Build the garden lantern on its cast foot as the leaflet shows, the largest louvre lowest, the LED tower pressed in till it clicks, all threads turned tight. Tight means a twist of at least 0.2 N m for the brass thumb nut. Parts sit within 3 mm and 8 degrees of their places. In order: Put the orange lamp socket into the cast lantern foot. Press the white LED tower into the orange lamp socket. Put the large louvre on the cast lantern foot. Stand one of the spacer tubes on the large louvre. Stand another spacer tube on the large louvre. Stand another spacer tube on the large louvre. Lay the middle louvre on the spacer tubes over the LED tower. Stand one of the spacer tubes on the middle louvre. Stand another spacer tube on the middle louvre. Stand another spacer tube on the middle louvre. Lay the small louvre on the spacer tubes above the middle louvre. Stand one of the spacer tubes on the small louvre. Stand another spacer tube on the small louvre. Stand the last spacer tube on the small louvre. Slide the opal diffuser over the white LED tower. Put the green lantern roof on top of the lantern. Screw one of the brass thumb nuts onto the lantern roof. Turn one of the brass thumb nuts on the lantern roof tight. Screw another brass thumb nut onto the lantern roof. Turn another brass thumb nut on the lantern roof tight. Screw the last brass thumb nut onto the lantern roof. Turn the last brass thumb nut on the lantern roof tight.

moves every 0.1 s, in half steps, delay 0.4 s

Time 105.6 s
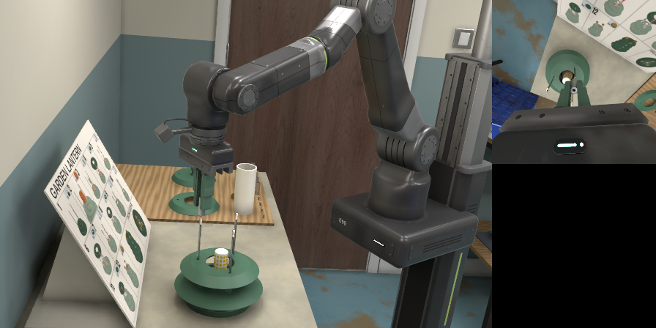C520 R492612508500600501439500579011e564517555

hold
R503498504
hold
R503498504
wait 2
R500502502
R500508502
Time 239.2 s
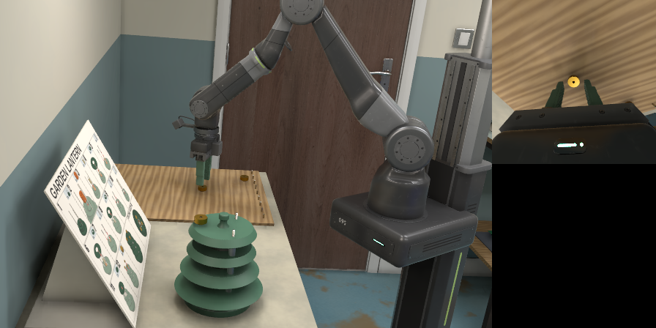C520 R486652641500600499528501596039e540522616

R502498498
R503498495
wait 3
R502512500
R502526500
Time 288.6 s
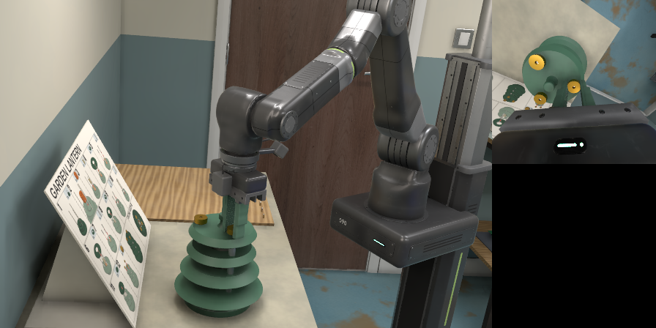C520 R508620498500600500557500418022e570517550

R502502498500612500500
R502502498500612500500
R500500498500612500500
R499500496498612500500
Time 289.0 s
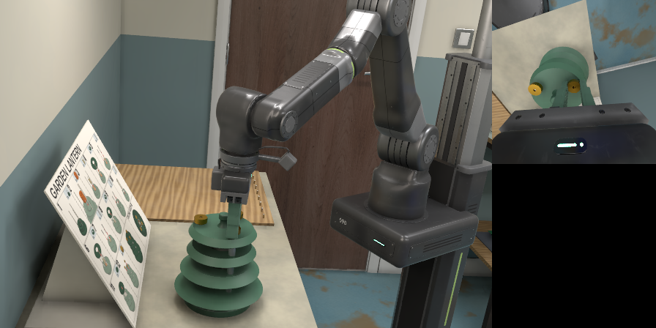C520 R508620498500600500482500402022e570517550

R499500496500612502500
R499500496500612502500
R499500496498612502500
R499500496498612502500
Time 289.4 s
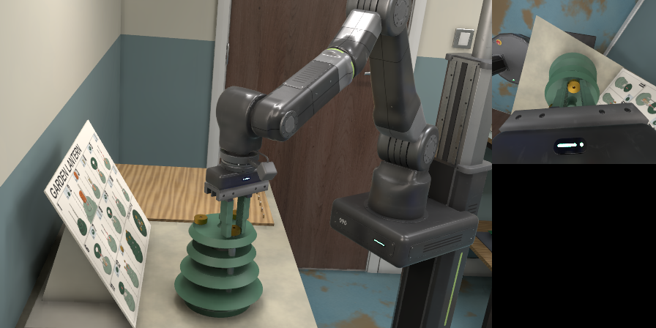C520 R508620498500600500415501447022e570517550

R497500496498612502500
R497500496498612502500
R497500496498612502500
R497500496498612502500
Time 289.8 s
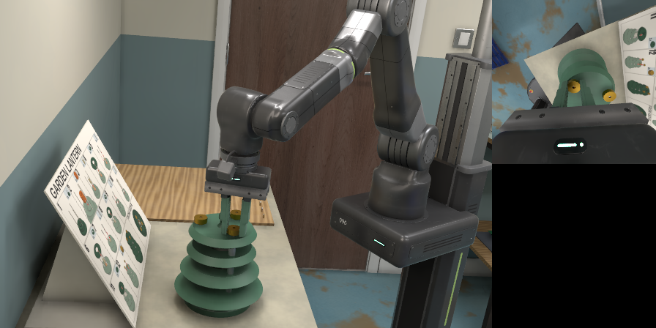C520 R508620498500600501404500528022e570517550

R497500496498614502500
R495500497498614502500
R496500499500612502500
R496500499500612502500
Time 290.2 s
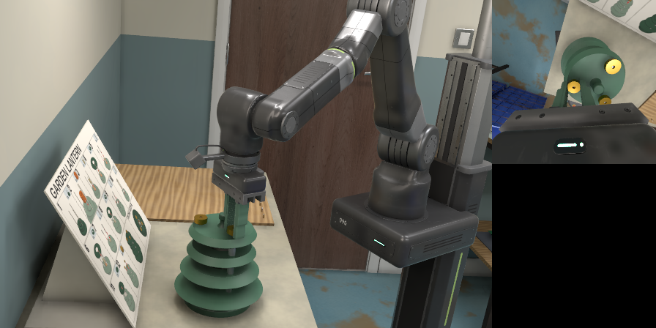C520 R508620498501600501456500590022e570517550

R496500499500612502500
R496500499500612502500
R496500499500612502500
R498500500500612502500
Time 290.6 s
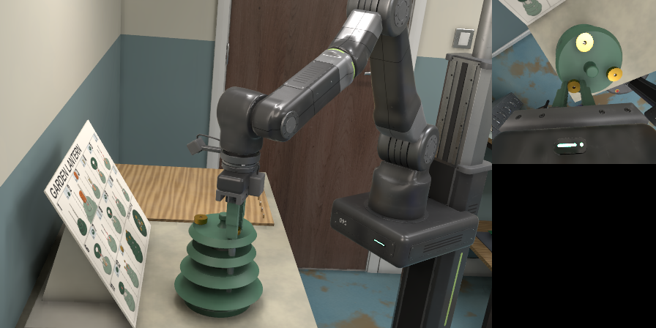C520 R508620498501600500538499593022e570517550

R498500500500612502510
R498500500500612502509
R498500500500598502500
R498500500500520502500
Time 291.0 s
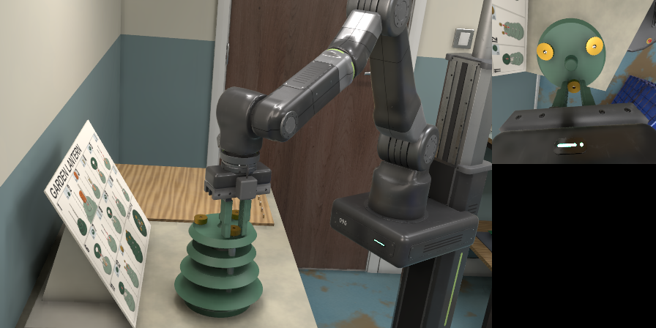C520 R508620498501600500594499534022e570517549

R500498502500436502500
R503496504498396500500
R503498504500388500500
R500500502500388500500
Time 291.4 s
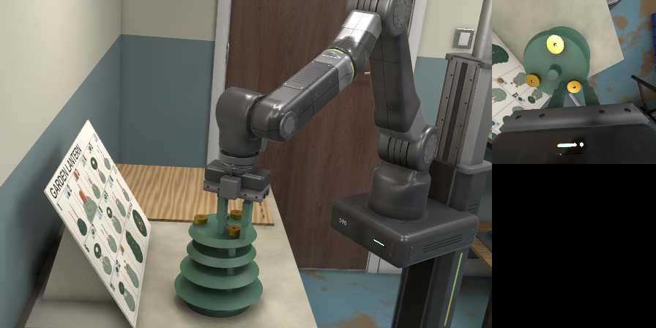C520 R508620498500600500593500464032e570517549

R502500502500388500500
R500498502500390500500
R500498502500390500500
R500498502500388500500
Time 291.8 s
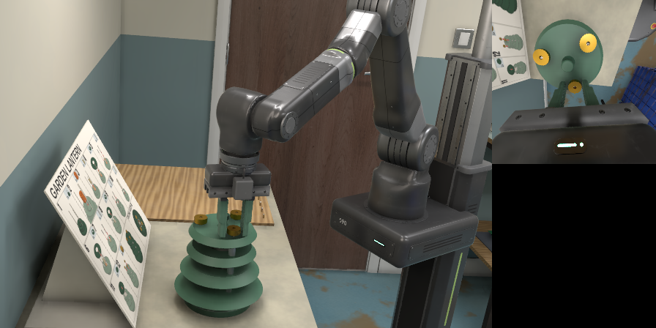C520 R508620498500600500592500538031e570517550

R502498502500388500500
R502498502500388500500
R500498502500390500500
R500498502500390500500
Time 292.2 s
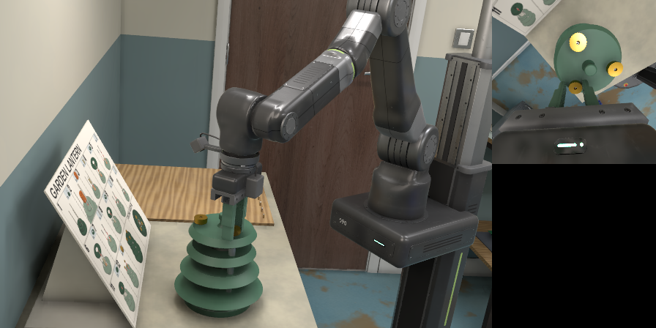C520 R508620498500600500534500594031e570517550

R500500502500388500500
R502500502500388500500
R502498502500390500500
R502498502500390500500
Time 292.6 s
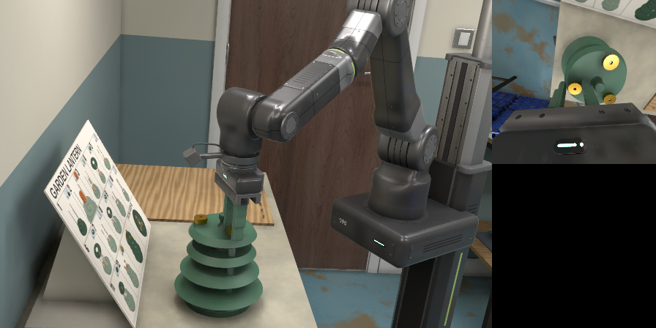C520 R508620498500600500453500588031e571517550

R500498502500388500500
R500498502500388500500
R501498504500388500500
R500498502500390500500
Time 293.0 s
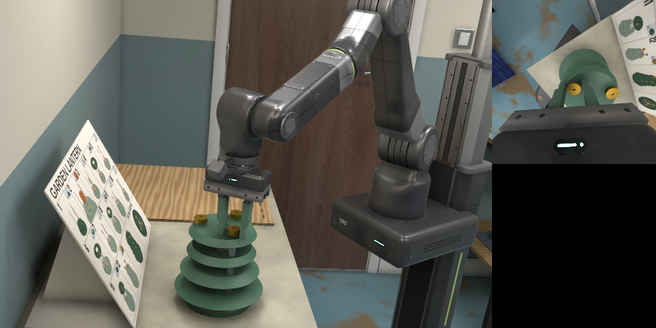C520 R508620498500600500403500524031e570517550

R500498502500390500500
R502500502500388500500
R502498502500388500500
R500498502498388500500
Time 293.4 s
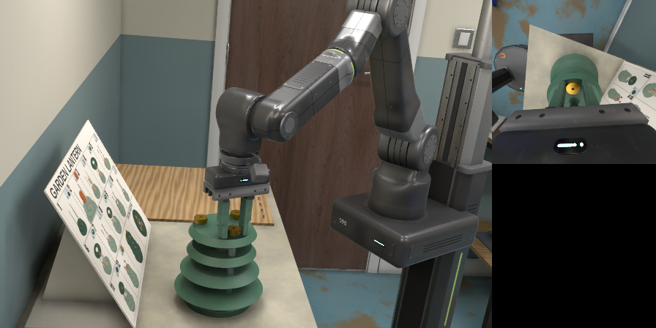C520 R508620498500600500418500443031e570517550

R500498502498390500500
R500498502500390500500
R502498502500396500500
R502500502500434500500
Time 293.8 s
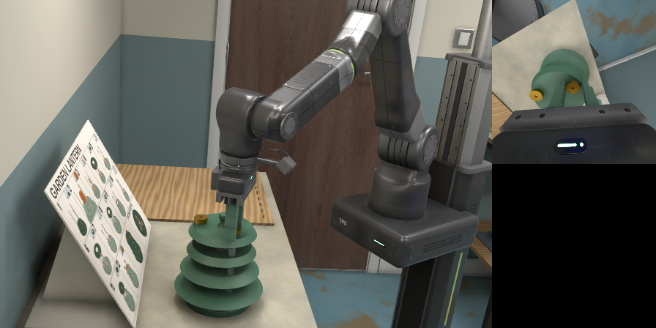C520 R508620498500600500487501401031e570517549

hold
R500498502
hold
hold
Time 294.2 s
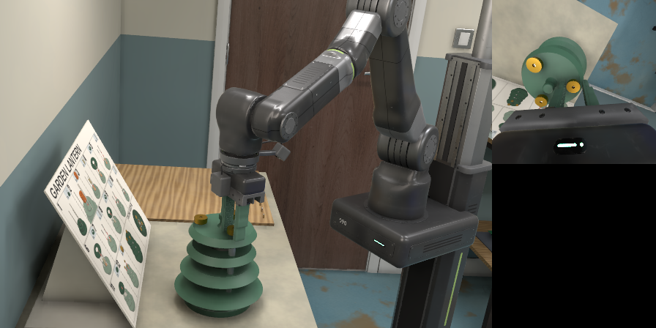C520 R508620498500600500560500420031e570517549

hold
R501498504
R501498506
hold
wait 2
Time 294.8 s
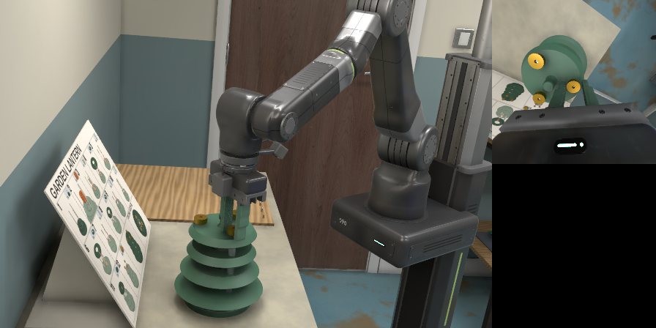C520 R508620498500600500563500422031e570517549

R502498502500546500469
R502498502500592500500
R502498502498610500500
R500498502500610500500
R500498502500610500500
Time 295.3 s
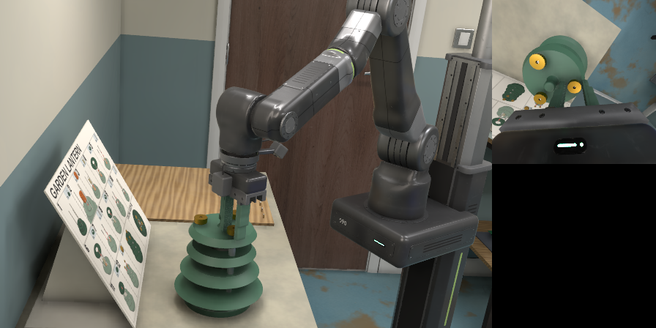C520 R508620498500600500563500422031e570517550

R500498502500612502500
R500498502500612502500
R500498502500612500500
R500498500500612500500
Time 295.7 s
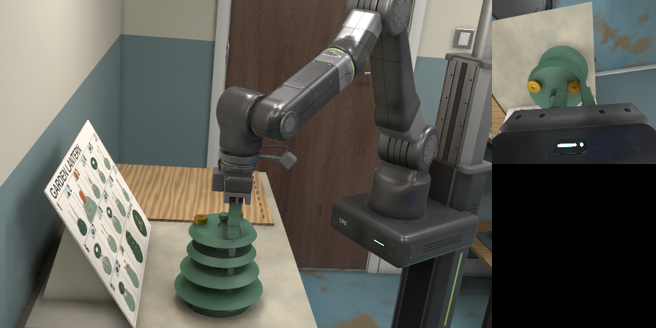C520 R508620498500600500492500400023e570517550

R500498500500610500500
R500498500500610500500
R500498500500612500500
R500498500500612500500
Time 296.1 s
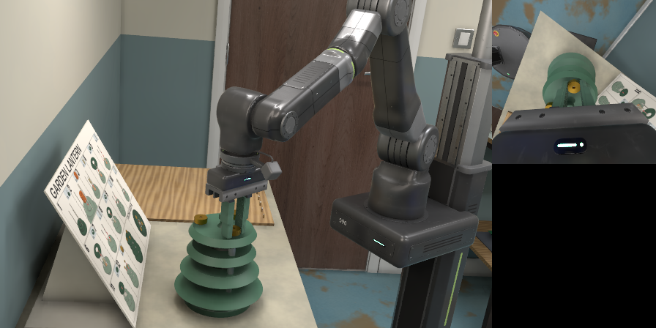C520 R508620498500600500421500439022e571516550

R498498500500610500500
R498498500500610500500
R498498500500612502500
R498498500500612502500
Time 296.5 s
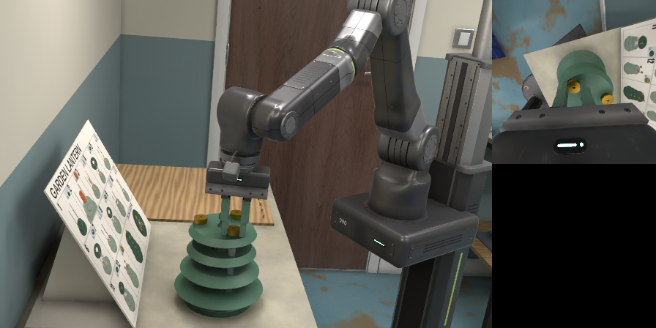C520 R508620498500600500404500528022e571517550

R498498500500612502500
R498498500500612502500
R496498503500610502500
R496498503500610502500
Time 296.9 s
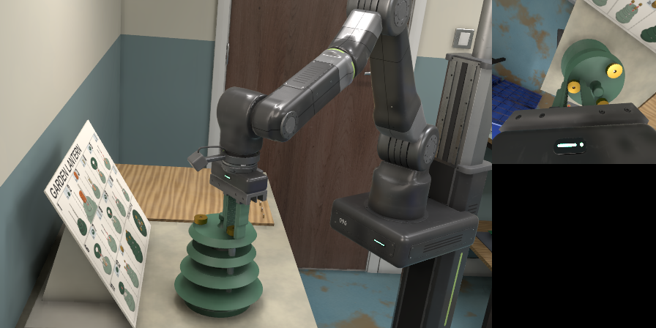C520 R508620498501600500447500585022e571517550

R496498503500612502500
R498498502500612502500
R498498502500610500500
R498498502500610500500
